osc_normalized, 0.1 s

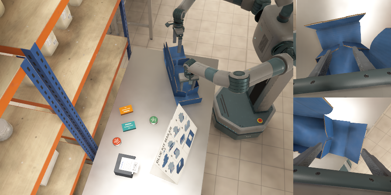R 651 -197 129, 5 26 -96, 7 -96 -26, 128. L 642 170 94, 1 1 -100, 100 3 1, 68. Base. Camera 959 1125 1626, -2 -52 -86, -99 11 -5

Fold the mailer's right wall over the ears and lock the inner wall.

[0.011, -0.027, -0.011, 0.019, 0.017, 0.002, -1.00, 0.000, 0.000, 0.000, 0.000, 0.000, 0.000, -0.07, 0.000, 0.000, 0.000]
